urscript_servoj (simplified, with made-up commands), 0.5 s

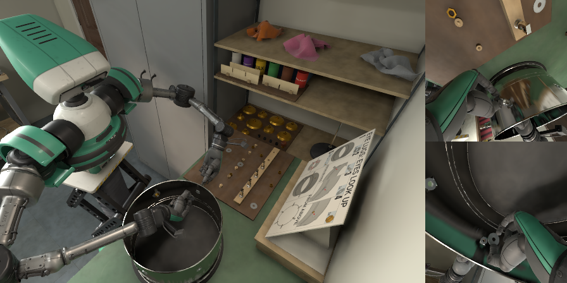R joints 82 66 -97 117 116 -33 131, 433 -54 113, 20 98 -1, 1 -1 -100, 11, tips 18 27 107, 18 63 107, 6 44 68, -10 42 60, -22 40 54. L joints 60 46 -63 93 113 -69 114, 460 26 115, -18 -98 -4, 0 -4 100, 0, tips 16 -39 124, 16 -54 125, 7 -46 62, -10 -43 56, -22 -41 51. Torso joints 345. Base. Camera 660 -491 833, -23 70 -68, 95 31 0
right: servoj([1.4295, 1.1557, -1.6992, 2.0498, 2.0268, -0.5842, 2.2792])
right: rq_move(225)
right: set_thumb([0.018, 0.027, 0.107])
right: set_index([0.018, 0.063, 0.107])
right: set_middle([0.006, 0.044, 0.068])
right: set_ring([-0.010, 0.042, 0.060])
right: set_little([-0.022, 0.040, 0.054])
left: servoj([1.0413, 0.7986, -1.0999, 1.6264, 1.9765, -1.2059, 1.9895])
left: rq_move(255)
left: set_thumb([0.016, -0.039, 0.124])
left: set_index([0.016, -0.054, 0.125])
left: set_middle([0.007, -0.046, 0.062])
left: set_ring([-0.010, -0.043, 0.056])
left: set_little([-0.022, -0.041, 0.051])
set_torso([0.345])
set_base([0.000, 0.000, 0.0000])

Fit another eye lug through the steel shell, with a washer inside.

right: rq_move(231)
right: set_thumb([0.017, 0.028, 0.105])
right: set_index([0.018, 0.061, 0.107])
right: set_little([-0.021, 0.040, 0.054])
left: servoj([1.0420, 0.7880, -1.1043, 1.6338, 1.9662, -1.1957, 2.0048])
left: rq_move(254)
left: set_thumb([0.017, -0.051, 0.119])
left: set_index([0.018, -0.042, 0.121])
left: set_ring([-0.011, -0.043, 0.056])
set_base([0.000, 0.000, -0.0001])
